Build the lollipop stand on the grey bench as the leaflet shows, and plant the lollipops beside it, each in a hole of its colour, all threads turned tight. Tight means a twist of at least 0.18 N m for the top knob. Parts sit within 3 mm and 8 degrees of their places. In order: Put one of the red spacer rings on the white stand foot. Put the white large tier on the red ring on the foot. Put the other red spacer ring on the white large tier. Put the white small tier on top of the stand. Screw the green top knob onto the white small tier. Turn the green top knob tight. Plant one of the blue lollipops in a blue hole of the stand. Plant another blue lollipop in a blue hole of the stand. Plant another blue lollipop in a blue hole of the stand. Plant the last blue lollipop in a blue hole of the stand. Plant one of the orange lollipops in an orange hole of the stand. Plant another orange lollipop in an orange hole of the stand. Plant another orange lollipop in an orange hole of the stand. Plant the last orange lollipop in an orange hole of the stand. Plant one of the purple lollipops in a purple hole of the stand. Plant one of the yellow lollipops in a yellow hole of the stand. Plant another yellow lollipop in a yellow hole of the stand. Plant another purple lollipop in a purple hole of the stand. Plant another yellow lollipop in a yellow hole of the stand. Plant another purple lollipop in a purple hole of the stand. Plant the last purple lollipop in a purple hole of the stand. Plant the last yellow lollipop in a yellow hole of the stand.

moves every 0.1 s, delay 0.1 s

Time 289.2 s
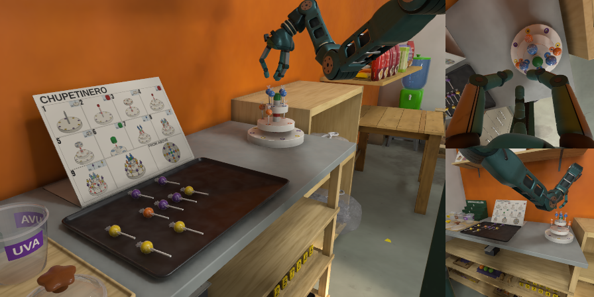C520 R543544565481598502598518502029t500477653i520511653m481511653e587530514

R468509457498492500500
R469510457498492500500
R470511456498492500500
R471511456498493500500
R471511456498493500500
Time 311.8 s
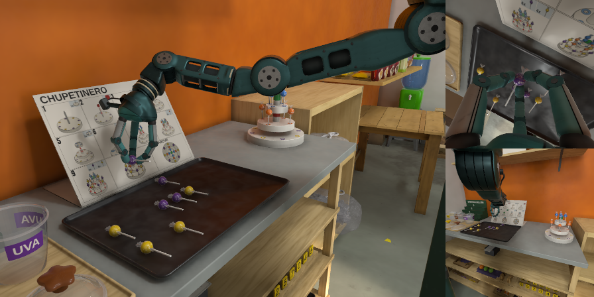C520 R443578449485597481566524571018t500482652i515509653m485509652e528530461

R525506540496491508500
R533508549496489509500
R533506547497488509500
R534506545498489510500
R534505543498490510500
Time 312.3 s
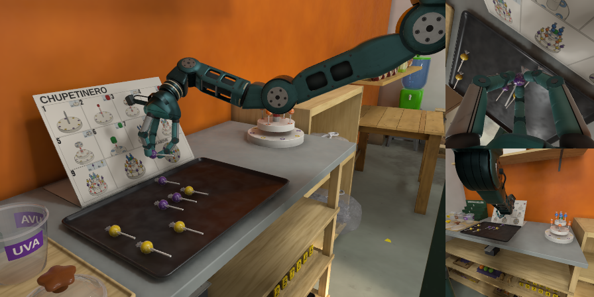C520 R455581467476593473551535578018t500482652i515509653m485509652e538545473

R535505544499491511500
R535504545499493512500
R536503544499496512500
R537502542499498513500
R538501540500500513500
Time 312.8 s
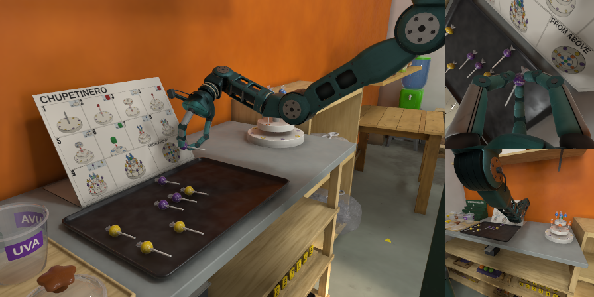C520 R471583488462587468532545583018t500482652i515509653m485509652e553556486

R539501538501502513500
R542500536501504513500
R544499534502505513500i489493494
R545498531503507513500
R546498529503508513500
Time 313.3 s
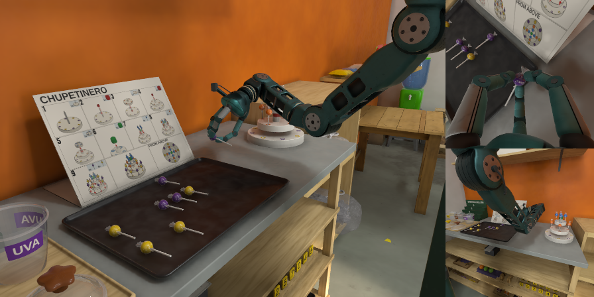C520 R495582511438573472522551583018t500482652i515509653m485509652e573567492

R548497526504508513500
R549495523505509512500
R550495521506511512500
R550494520507511512500
R550494519509511511500
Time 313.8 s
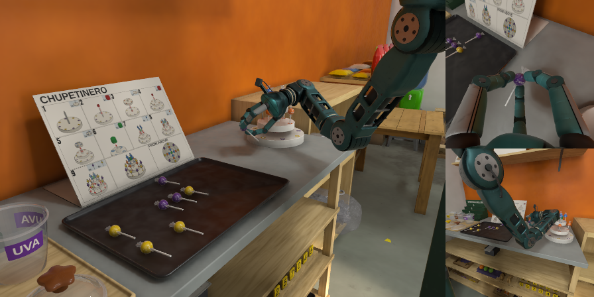C520 R518580524420559488524550583018t500482652i515509653m485509652e593577487

R550494519510512511500
R548494520510513511500
R547494523511513510500i489492493m509494495
R546495527512512509500i489492493m509494495
R544498530513512509500i489492494m509494495
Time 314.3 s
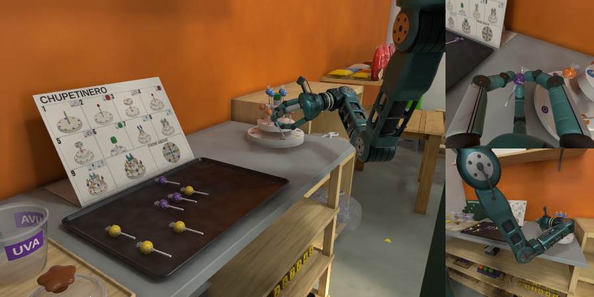C520 R547576537410538519535539585018t500482652i515509652m485509652e607583479

R541499533514512509500i490492494m509494495
R538500536514512509500i490492494m509494495
R534501541515512509500i490492494m509494495
R529503544515514509500i489492494m509493495
R522506547516517509500i489492494m509493495
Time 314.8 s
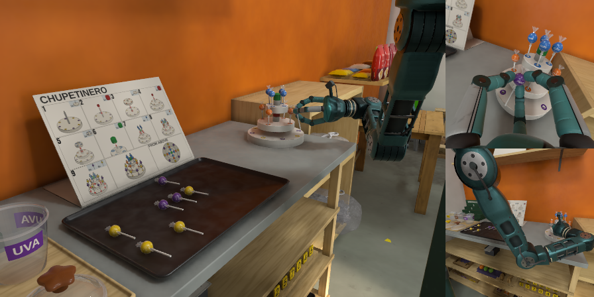C520 R569574557412513546548525584018t500482652i515509652m485509652e615581481

R514510546517519509500i490492494m509493495
R506513536513518507500i490492494m509493495
R499514523508515504500i490492494m509493495
R497512510504509501500i490492494m509493495
R498508502i490492494m509493495
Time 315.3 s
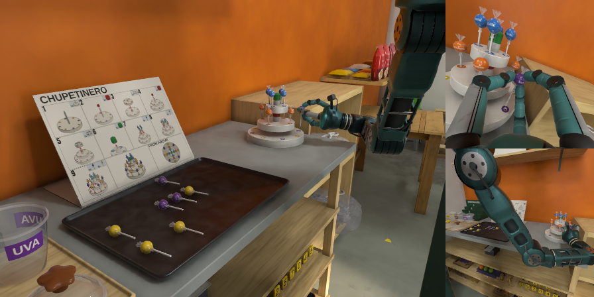C520 R576578577428488568567513573018t500482652i515509652m485509652e616579486

R500504500i490492494m509493495
Ri490492494m509493495
Ri490492494m509493495
R499500500i490492494m509493495
Ri490492494m509493495
Ri490492494m509493495
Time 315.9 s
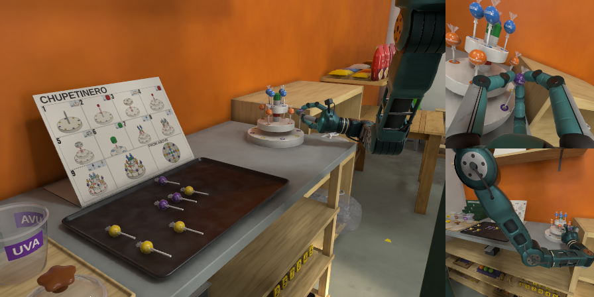C520 R576581579432486572571512570018t500482652i515509652m485509652e616579486

Ri490492494m509493495
R500502500i490492494m509493495
R499504501i490492494m509493495
R499505501i490492494m509493495
R499506500i490492494m509493495
R500506499i490492494m509493495
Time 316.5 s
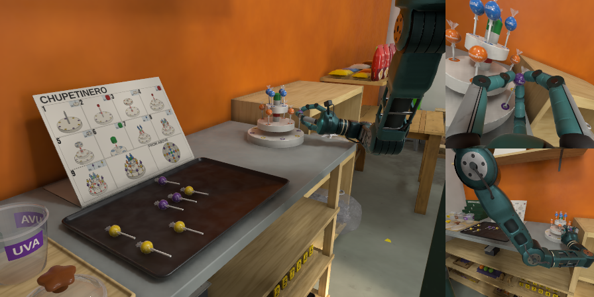C520 R576583579432486572571512570018t500482652i515509652m485509652e616579486

R500505499i490492494m509493495
R500505500i490492494m509493495
R500506500i490492494m509493495
R500506499i490492494m509493495
Ri490492494m509493495
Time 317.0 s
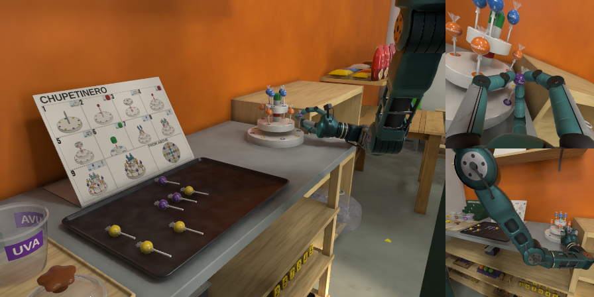C520 R576586579432486572571512570018t500482652i515509652m485509652e616579487

R500501500i490492494m509493495
Ri490492494m509493495
Ri490492494m509493495
Rt500507497i492493495m507494496
Rt500503499i497497499m503498499
Rt500499500i501500500m499500500
Rt500499500
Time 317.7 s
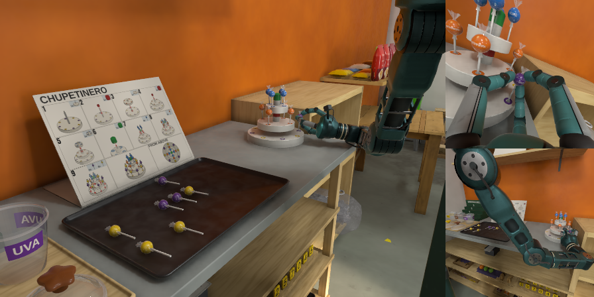C520 R576587579432486572571512570019t500482652i515509652m485509652e616578487

Rt500498500i501501500m499501500
Rt500498500i502501500m498501500
Rt500497500i503501500m497501500
Rt500499500
hold
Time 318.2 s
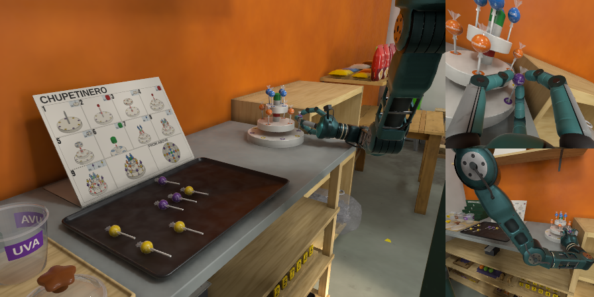C520 R576587579432486572571512570025t500478653i518510653m482510652e616578487

hold
R500501500
R501504498498500498500
R503506496495501496500t500499500
R507504492491503496500t500497500i503502500m497502500
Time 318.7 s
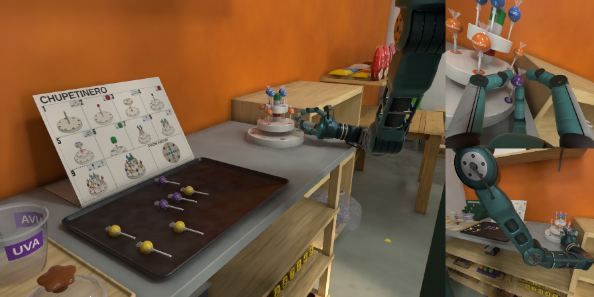C520 R576587579432487572571512570027t500478653i519511653m481511652e616579487

R511499488488505497500
R509494488481509497500t500497500
R504490491474513496500
R501487494471516495500
R499486496470517496500
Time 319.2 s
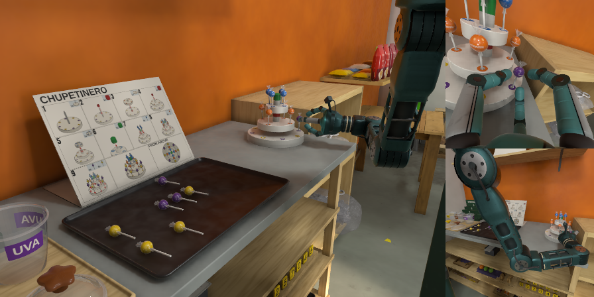C520 R580587574442516580581525553034t500474653i522513653m478513652e614585473

R498486499470518497500
R496486501470519497500
R494486503471520497500
R494487503471522498500
R494489504471523499500
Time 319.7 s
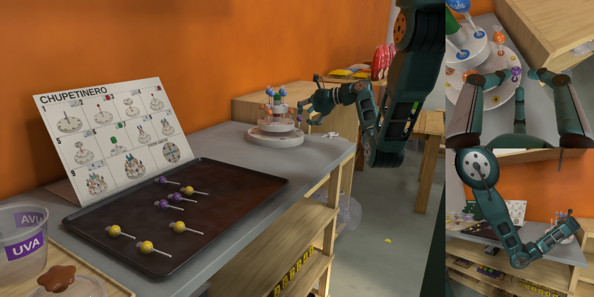C520 R579581573472563572593535506035t500474653i522513653m478513652e610584476

R493491505471523500500
R492493507471523501500
R492495510472524502500
R492498511472524501500
R492500512473524501500
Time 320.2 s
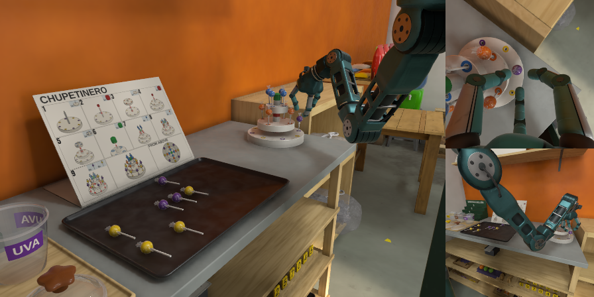C520 R576577576495593536583523450035t500474653i522513653m478513652e601571498

R494506509478521501500
R497512505484516501500
R499512502491510500500
R500508501497504500500t500502500i498499500m501499500
R500504500t500506500i495497500m504498500
